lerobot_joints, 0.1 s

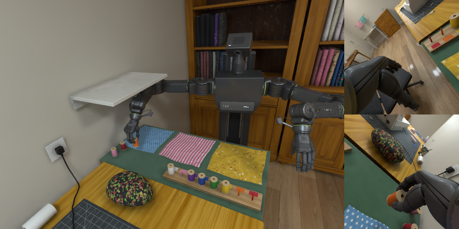R joints 78 93 -77 99 78 -55 22, 474 -527 108, 0 0 -100, 98 -21 0, 24, tips 13 18 105, 20 54 105, 5 55 106, -9 35 47, -18 35 42. L joints 76 60 -69 119 57 -81 57, 522 223 124, 0 0 -100, -100 0 0, 81, tips 13 10 103, 18 -89 104, 3 -90 105, -11 -90 102, -24 -88 86. Torso joints 560. Base. Camera 1212 -50 673, -85 -29 -45, -28 96 -9
{"right_j1.pos": 77.6, "right_j2.pos": 93.4, "right_j3.pos": -77.2, "right_j4.pos": 99.0, "right_j5.pos": 77.6, "right_j6.pos": -55.2, "right_j7.pos": 21.7, "right_grip.pos": 30, "right_thumb_x.pos": 12.6, "right_thumb_y.pos": 17.6, "right_thumb_z.pos": 104.8, "right_index_x.pos": 20.0, "right_index_y.pos": 53.8, "right_index_z.pos": 105.5, "right_middle_x.pos": 5.2, "right_middle_y.pos": 54.8, "right_middle_z.pos": 105.9, "right_ring_x.pos": -8.8, "right_ring_y.pos": 35.5, "right_ring_z.pos": 47.2, "right_little_x.pos": -18.4, "right_little_y.pos": 35.0, "right_little_z.pos": 42.4, "left_j1.pos": 75.7, "left_j2.pos": 59.7, "left_j3.pos": -68.7, "left_j4.pos": 118.7, "left_j5.pos": 57.0, "left_j6.pos": -80.7, "left_j7.pos": 56.9, "left_grip.pos": 100, "left_thumb_x.pos": 12.7, "left_thumb_y.pos": 10.4, "left_thumb_z.pos": 103.3, "left_index_x.pos": 17.7, "left_index_y.pos": -89.1, "left_index_z.pos": 104.2, "left_middle_x.pos": 3.4, "left_middle_y.pos": -89.6, "left_middle_z.pos": 105.2, "left_ring_x.pos": -10.5, "left_ring_y.pos": -90.1, "left_ring_z.pos": 102.1, "left_little_x.pos": -23.6, "left_little_y.pos": -87.9, "left_little_z.pos": 85.7, "t1.pos": 559.8, "forward.pos": 0.0, "left.pos": 0.0, "turn_left.pos": 0.0}

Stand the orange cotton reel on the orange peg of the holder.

{"right_j1.pos": 77.5, "right_j2.pos": 88.9, "right_j3.pos": -75.8, "right_j4.pos": 104.8, "right_j5.pos": 72.4, "right_j6.pos": -58.5, "right_j7.pos": 30.0, "right_grip.pos": 11, "right_thumb_x.pos": 12.6, "right_thumb_y.pos": 33.6, "right_thumb_z.pos": 100.8, "right_index_x.pos": 18.8, "right_index_y.pos": 49.4, "right_index_z.pos": 104.3, "right_middle_x.pos": 5.2, "right_middle_y.pos": 44.8, "right_middle_z.pos": 101.9, "right_ring_x.pos": -9.0, "right_ring_y.pos": 35.5, "right_ring_z.pos": 47.1, "right_little_x.pos": -18.0, "right_little_y.pos": 35.1, "right_little_z.pos": 42.2, "left_j1.pos": 75.7, "left_j2.pos": 59.7, "left_j3.pos": -68.7, "left_j4.pos": 118.7, "left_j5.pos": 57.0, "left_j6.pos": -80.6, "left_j7.pos": 56.9, "left_grip.pos": 100, "left_thumb_x.pos": 12.7, "left_thumb_y.pos": 10.4, "left_thumb_z.pos": 103.3, "left_index_x.pos": 17.7, "left_index_y.pos": -89.1, "left_index_z.pos": 104.2, "left_middle_x.pos": 3.4, "left_middle_y.pos": -89.6, "left_middle_z.pos": 105.2, "left_ring_x.pos": -10.5, "left_ring_y.pos": -90.1, "left_ring_z.pos": 102.1, "left_little_x.pos": -23.6, "left_little_y.pos": -87.9, "left_little_z.pos": 85.7, "t1.pos": 559.8, "forward.pos": 0.0, "left.pos": 0.1, "turn_left.pos": 0.0}
